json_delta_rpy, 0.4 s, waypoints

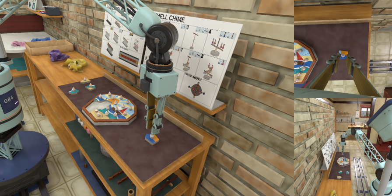R 981 -288 79, 0 0 -100, 57 -82 0, 28. Base. Camera 975 -872 522, -4 88 -48, 99 8 7

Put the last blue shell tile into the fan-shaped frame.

{"arm": {"position": {"x": -0.2, "y": 2.4, "z": -35.9}, "rotation": {"roll": -0.1, "pitch": -0.3, "yaw": 0.0}}, "base": {"forward": -0.1, "left": 0.0, "turn_left": 0.0}}
